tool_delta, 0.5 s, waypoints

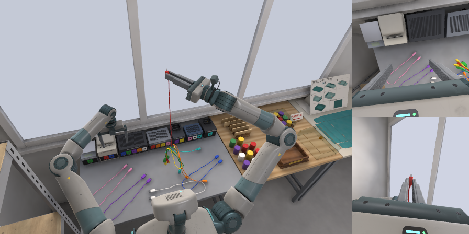R -10 553 802, -86 -10 50, 50 6 86, 12. L -333 1094 858, 0 100 0, 95 0 31, 128. Base. Camera 1348, 2 71 71, 100 -3 0

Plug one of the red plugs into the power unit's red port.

R599463509502510497489 L500499500 B500500500
